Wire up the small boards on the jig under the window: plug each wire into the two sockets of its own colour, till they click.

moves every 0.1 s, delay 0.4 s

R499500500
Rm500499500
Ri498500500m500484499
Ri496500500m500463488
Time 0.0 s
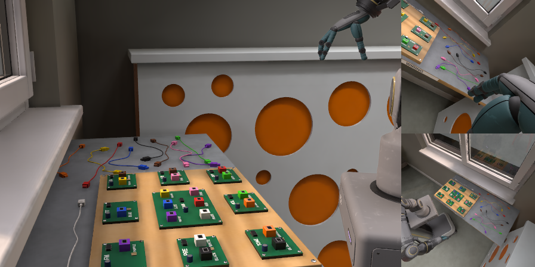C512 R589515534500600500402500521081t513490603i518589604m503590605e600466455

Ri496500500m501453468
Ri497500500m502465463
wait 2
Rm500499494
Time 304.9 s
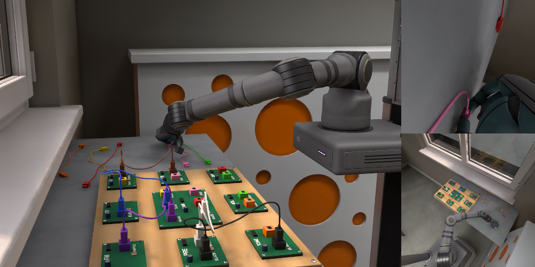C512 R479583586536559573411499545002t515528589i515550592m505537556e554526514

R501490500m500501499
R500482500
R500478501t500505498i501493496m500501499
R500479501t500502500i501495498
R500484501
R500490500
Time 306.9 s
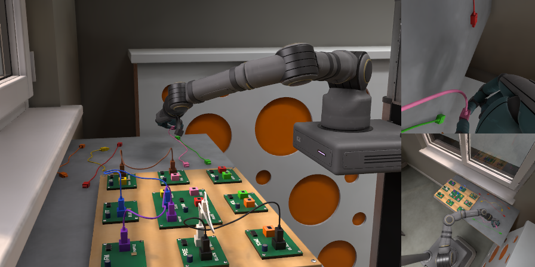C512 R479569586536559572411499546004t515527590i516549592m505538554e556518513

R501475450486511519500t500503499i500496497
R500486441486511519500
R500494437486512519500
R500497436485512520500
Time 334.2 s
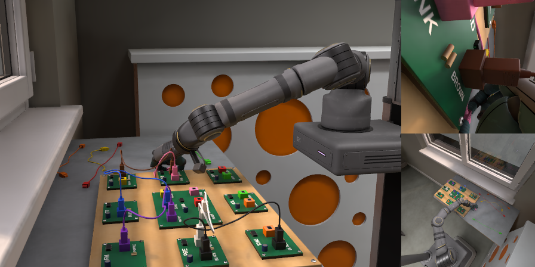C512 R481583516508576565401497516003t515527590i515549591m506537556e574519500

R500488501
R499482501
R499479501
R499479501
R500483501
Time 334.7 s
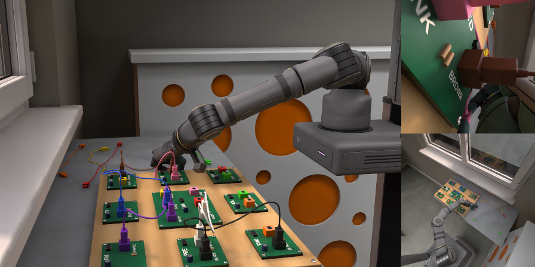C512 R481583516508576565401497516004t515527590i515549591m506537554e575518500

hold
hold
hold
hold
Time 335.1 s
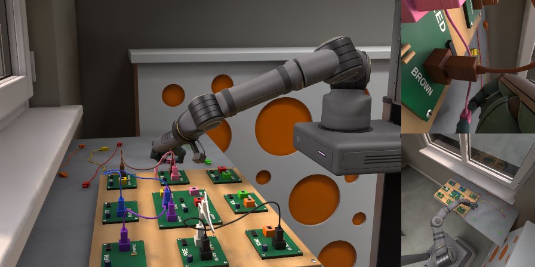C512 R481577516508576565401497516004t515527590i515549591m506538553e575515501

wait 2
R500492501
R500482501500501500500
R500469501497503503500
R500459502494506507500
R500454502490509511500
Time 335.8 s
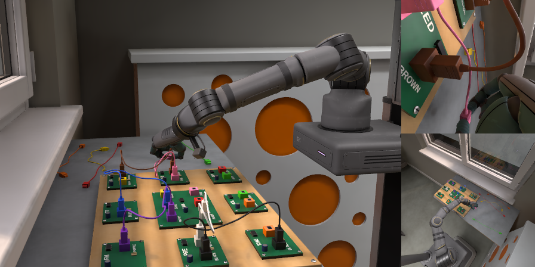C512 R481575516508576565401497516004t515527590i515549591m506538553e576514501

R500454502487511513500
R500456503485512515500e514480502
R501457502484513515500e515482502
R503460497484513516500
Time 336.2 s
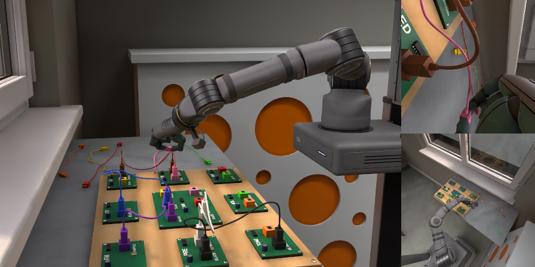C512 R481568516508577563402495518004t515527590i515549591m506538553e577510501

R505463490485513516500
R507472481485513516500
R509481473485513516500
R511490467485513516500
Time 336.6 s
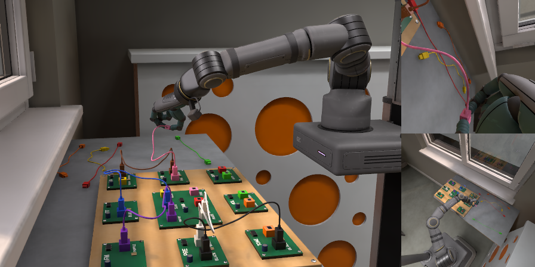C512 R481555516503586551406485531004t515527590i515549591m506538553e581503502

R512495465484513516500
R512498463485513516500
R512500464484513516500
R512500463485513516500
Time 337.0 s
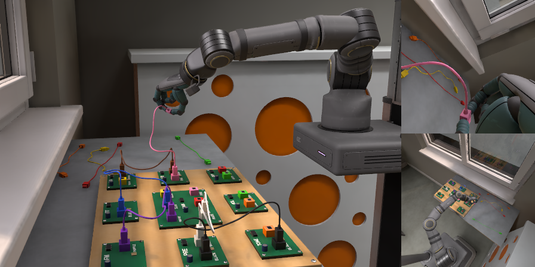C512 R482546511494593537415476546004t515527590i515549591m506538553e585501501

R513500463484513516500
R513500463484513516500
R513501463484513516500
R512501463484513516500
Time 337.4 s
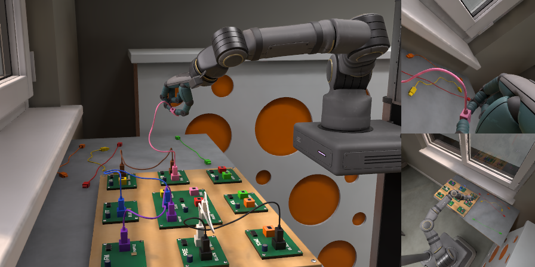C512 R486545499482596523426471561004t515527590i515549591m506538553e590504499

R512503463485513515500
R512505463485513516500t500505498i500497500
R512508464484513516500
R512513465484513516500
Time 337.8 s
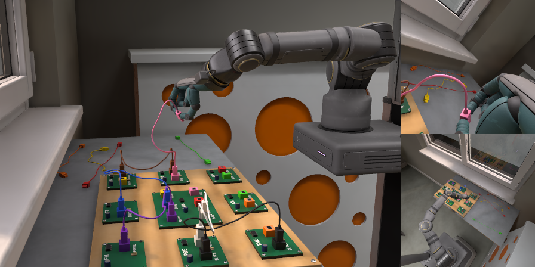C512 R489545488468594511441471575004t515527590i515549591m506538553e593508497

R511517467484512516500
R510524470484513516500
R509530474485512515500
R508539478487511513500
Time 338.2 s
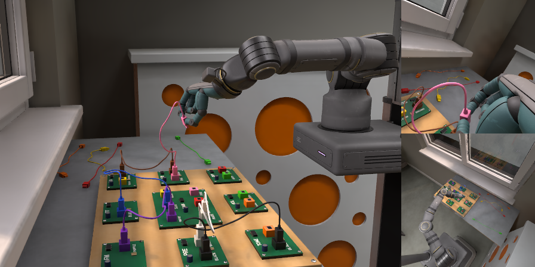C512 R492546476454589502456476586004t514527590i515549592m506538553e594513496

R506545483490508510500
R504544489493505506500
R502539494
R501530497498501501500
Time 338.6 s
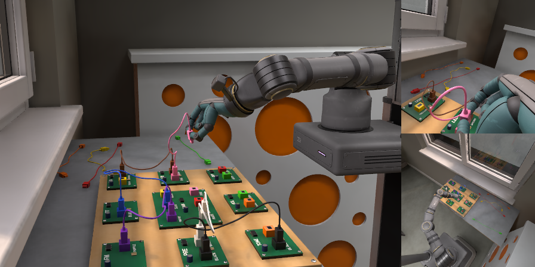C512 R495552466439579495472484595004t514527590i515549592m506538553e593520495

R500523499
hold
R500507501
hold
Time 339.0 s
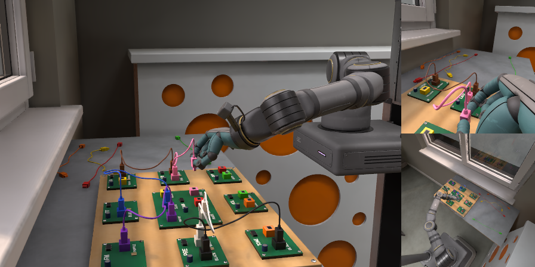C512 R497564461432573493480491597004t514527590i515549592m506538553e591528495

hold
hold
hold
hold
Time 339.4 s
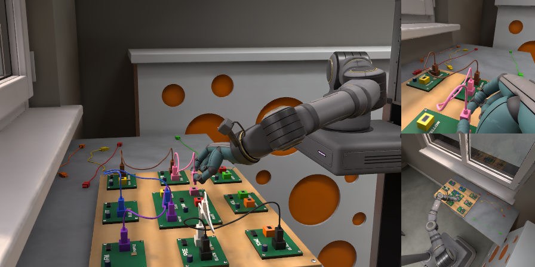C512 R497570461432573493480491598004t514527590i515549592m506538553e590531496

hold
R499499501
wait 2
R499500501501501501500
R499501500501501502500
R498502500501502503500t502504498i501496498
R498503499501502504500
hold
R499503500501501502500
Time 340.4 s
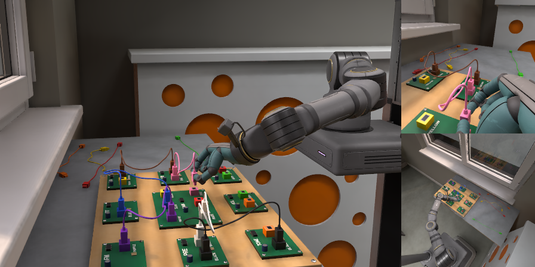C512 R497570461432573493480491598004t514527590i515549592m506538553e590531496

R500503501
R500503501
hold
hold
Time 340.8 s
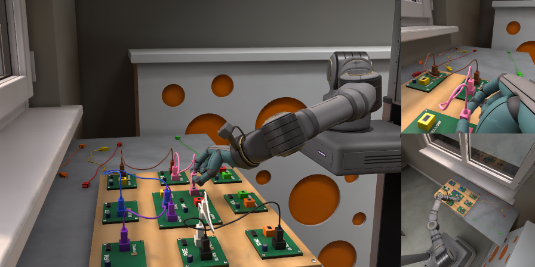C512 R496571460429570495482489598004t515527590i516549592m506538553e587532496

hold
hold
R499498501
R500496501
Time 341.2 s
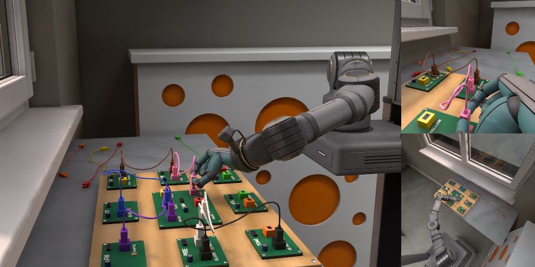C512 R496572460429570496483489598004t515527590i516549592m506538553e586533496

hold
R501497501
R501499501
R501500501
R500502501
R500503501
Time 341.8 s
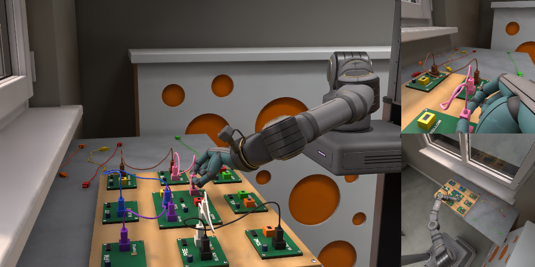C512 R496572460429570496483489598004t515527590i516549592m506538553e587533496

hold
hold
hold
hold
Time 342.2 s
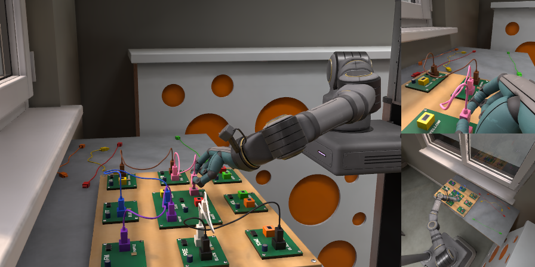C512 R497572460429570496483489598004t515527590i516549592m506538553e587533496

hold
Rt501507497i501494497m500500501
Rt501510496i501492496
R500502501501498500500m500500499
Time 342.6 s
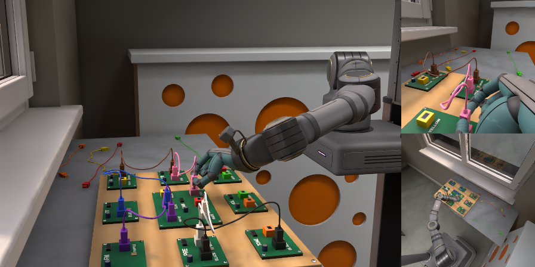C512 R497572460429570496483489598004t515527590i516549591m506538553e587533496

R500503501503497500500t501510495i502491496m500500499
R500504501504496500500
R499505501505495500500t501511494i502490495
R499505501505495500500t501513493i501489494
R498506501504496500500t501515492i501487492e504509501
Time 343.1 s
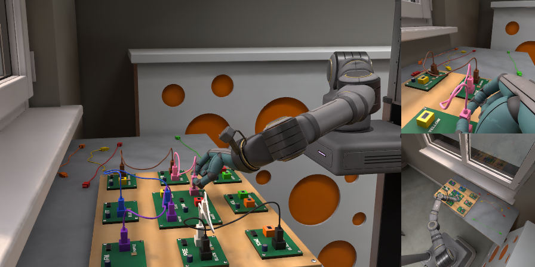C512 R497572460429570495483489598003t515527591i515549591m506538554e587533496

R499507502t501517491i501485491
R499509501t502519489i503484489
R499508502t502521487i504482488
R499508501
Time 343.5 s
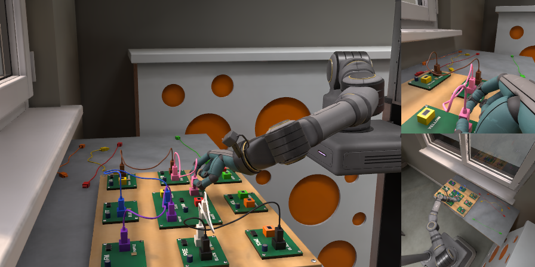C512 R497573460429570495478484596003t516528590i517548591m506538553e589534496

R498508501
R498508502t500520488
R498509502
hold
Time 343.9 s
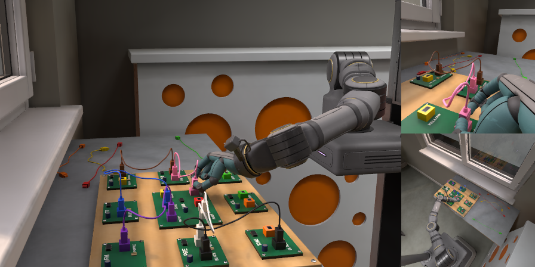C512 R497574460429570495476482595003t517528590i515549591m506538553e590536496

R499509501
R499509501
hold
hold
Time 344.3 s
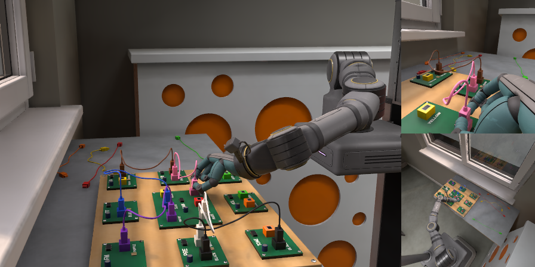C512 R497575460428570495476482595003t518528590i515549592m506538553e589536496

R499503501t499515492i503485491
R499498500500500500500t499505498i501494498
R499497500t500499500i500501500
Rt500498500
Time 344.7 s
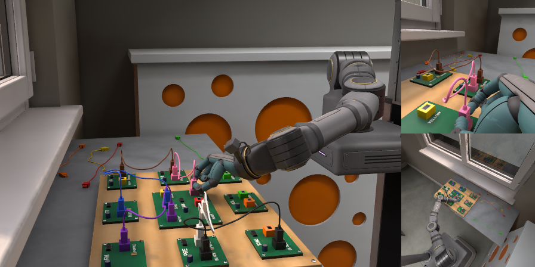C512 R497575460428570495476482595003t518528590i515549592m506538553e589536496

Rt500498500i499502500
R500498501t500497500i500502500
R503495501t500498500
R507491501t500499500i500502499
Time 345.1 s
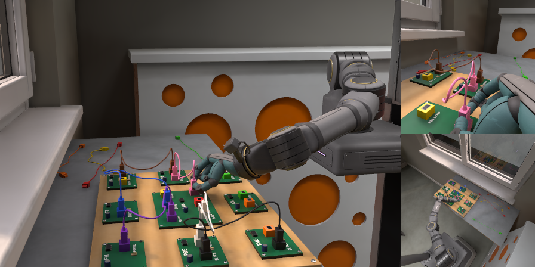C512 R497575460429570495476482595003t518528590i515549592m506538553e589536496

R511484502i500501500
R514479502i500502500m500500501
R515477502t498500500m500499505
R514478502i500501500m500498506
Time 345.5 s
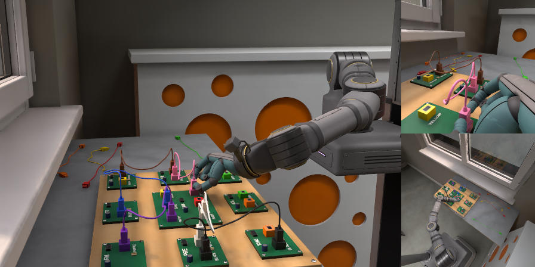C512 R497574460428570495476482595007t518525590i515552592m506538553e590536496

Rt498500501m500499506
R505491501t498500501m500500505
hold
Rt499500500
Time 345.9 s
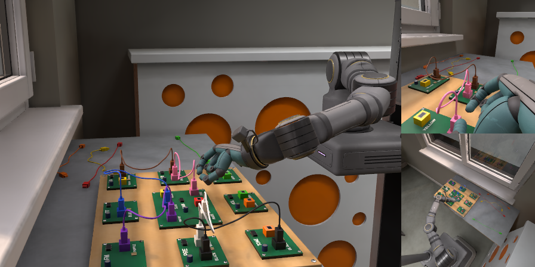C512 R500569460428570495476482595008t517525590i515554592m506537554e596533495

hold
hold
R499491501t499497500i499503500
R499481501
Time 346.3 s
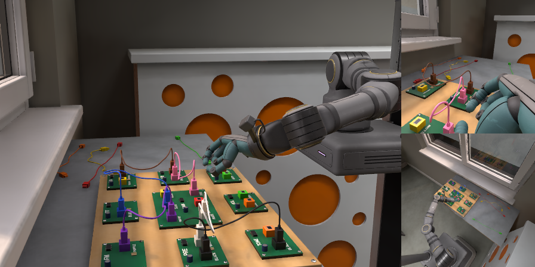C512 R503565461428570495476482595008t515525591i515554592m506536561e599532495

R499465501502499499500t500498500
R499452503504497497500t500499500
R497448513509494494500
R495451527513491492500
R492466544516489490500e528480502
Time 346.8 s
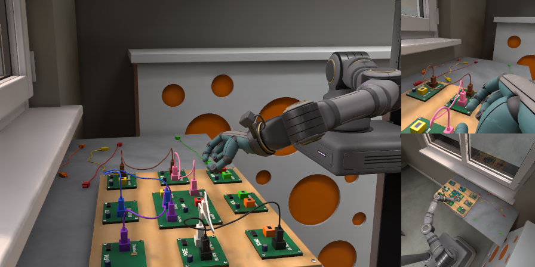C512 R503563461428569495476482595011t514523591i514557592m506537562e599531495

R491480556518488489500e530483503
R490491564519488488500
R489497567520488488500
R489499568520488487500
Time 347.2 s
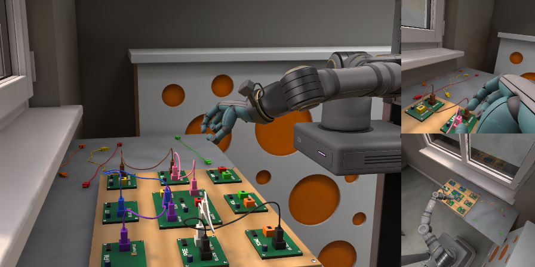C512 R502548464433574497469475592012t514522590i514557592m506537562e602523494

R489500568520487487500
R489500568520487487500
R489500568520487487500
R489500567520487488500
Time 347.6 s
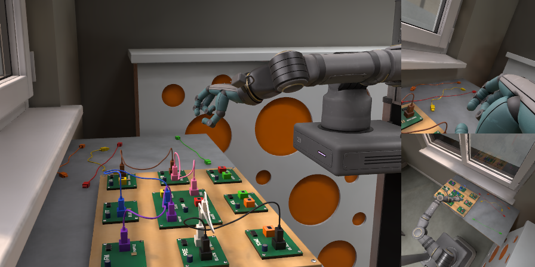C512 R499545483442581504454463581012t514522590i514557592m506537562e610518496

R489500567520487488500
R489500567520487488500
R489500567519488487500
R489500567519488487500
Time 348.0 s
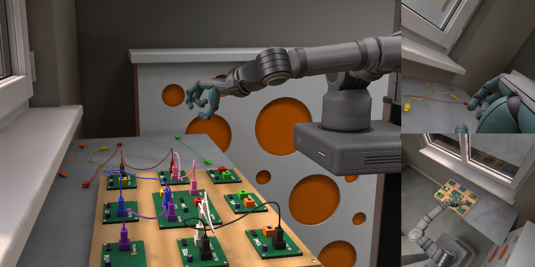C512 R496545503452587515439455565012t514522590i514557592m506537562e613510497

R489500567519488487500
R489500567520487488500
R489500567520487488500
R489501567519487488500
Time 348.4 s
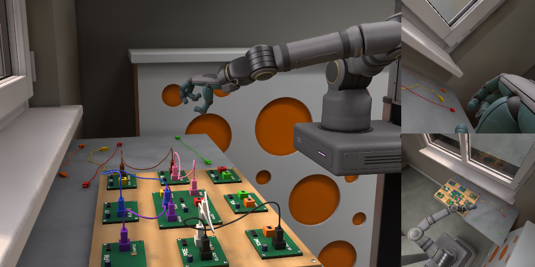C512 R493545523461588527425452546012t514522590i514557592m506537562e610502500

R489501567519487487500
R489501567519487487500
R489501567519487487500
R489501567519487488500
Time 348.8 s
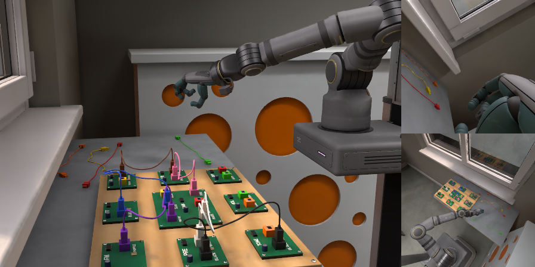C512 R490545544467586540414455526012t514522590i514557592m506537562e603493503

R490501567519487488500
R490501567519487488500
R490502567519487488500
R490509564520487488500
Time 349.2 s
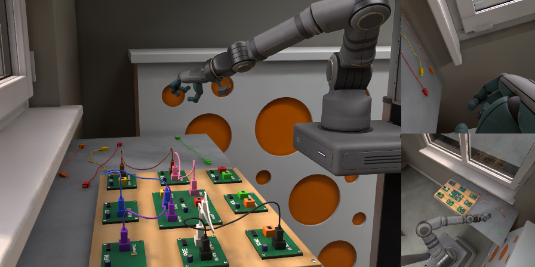C512 R487545564473581553407465506012t514522590i514557592m506537562e592486509

R491520558519487488500e452519512
R494538542519488488500
R497554525517489489500
R499564511513491491500
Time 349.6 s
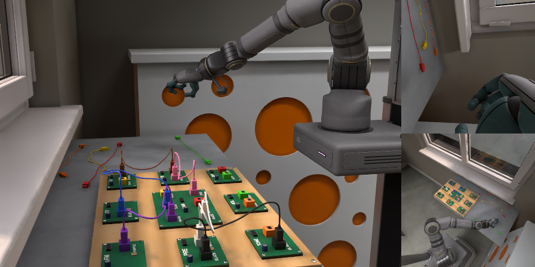C512 R484545584474572564403477487012t514522590i514557592m506537562e580482517

R500566505509494494500
R501558503
R501547502
R501534501
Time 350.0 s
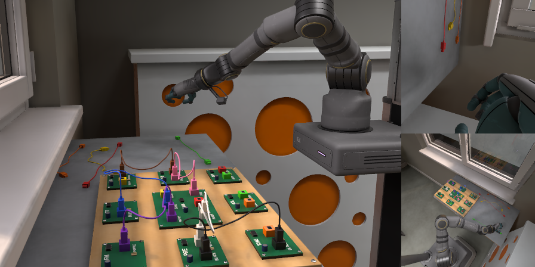C512 R482556597474562574404493472012t514522590i514557592m506537562e566490518

R500524500
R500515500
hold
hold
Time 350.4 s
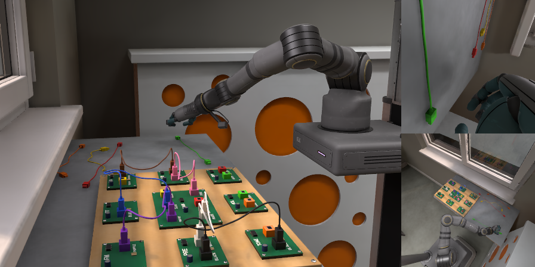C512 R482573598473558577405499468012t514522590i514557592m506537562e558508514

hold
hold
R498504505500500499500
R497507508
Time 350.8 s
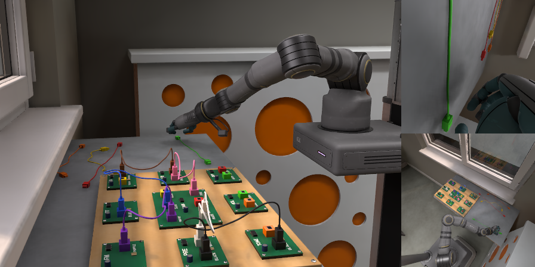C512 R482578598473558577405499468012t514522590i514557592m506537562e557514513

R496511512500500498500
R495511512
R496510511e491511507
R496509509
R497508507
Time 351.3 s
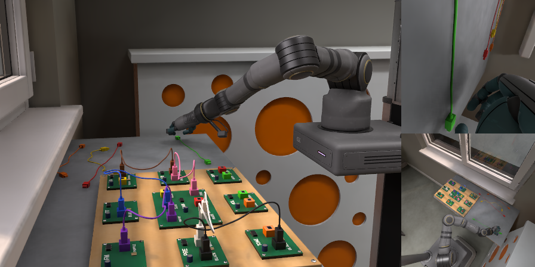C512 R482579599473558577405499468012t514522590i514557592m506537562e556514514

R497507506
R499505504
hold
hold
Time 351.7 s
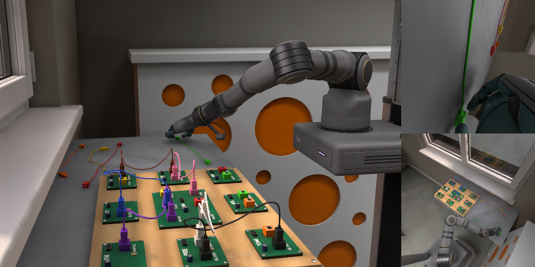C512 R481582602474559577405500468012t514522590i514557592m506537562e553517516

hold
Rt501505500i501495500
hold
Ri501495500
R500502501i501494499
hold
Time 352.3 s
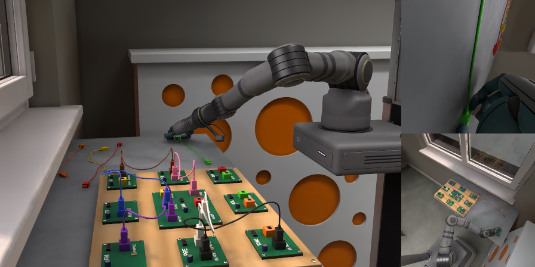C512 R480583603474559577405500468012t514522590i514557592m506537562e552519517

Ri501494500
Rt501502500
Ri501495500
Rt501501499i501497498
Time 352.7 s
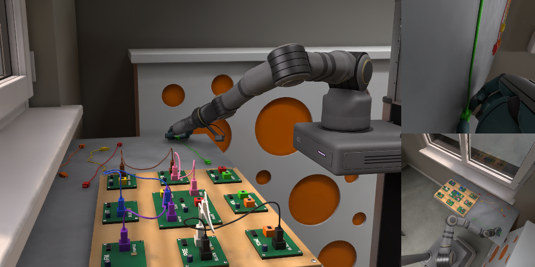C512 R480583603474559577405500468006t514527590i515553592m506537562e552519517

Rt500504497i501494496m500500498
Rt501507496i502491494m500500497
Ri502492496
Rt501508497i502491496m500500497
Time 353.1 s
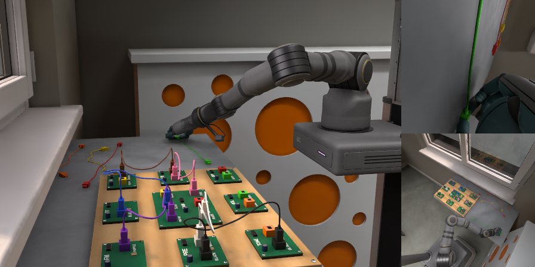C512 R480583603474559577405500468003t514528591i515550592m506537562e552519517

hold
Rm500500497
Ri501490496
hold
